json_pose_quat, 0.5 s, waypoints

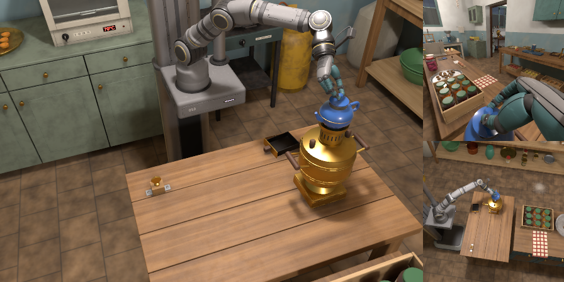R 632 266 1207, 62 34 -71, 49 -87 1, 4, tips 13 28 104, 13 50 105, 5 38 53. Base. Camera 1352 -336 1867, -70 22 -68, 33 94 -4
{"arm": {"position": [0.632, 0.266, 1.207], "rotation": [0.092, -0.893, -0.238, -0.370], "gripper": 0.004, "thumb": [0.013, 0.028, 0.104], "index": [0.013, 0.050, 0.105], "middle": [0.005, 0.038, 0.053]}, "base": [0.000, 0.000, 0.000]}

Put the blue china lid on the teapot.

{"arm": {"position": [0.632, 0.266, 1.192], "rotation": [0.087, -0.894, -0.240, -0.369], "gripper": 0.000, "thumb": [0.014, 0.038, 0.100], "index": [0.015, 0.039, 0.101]}}
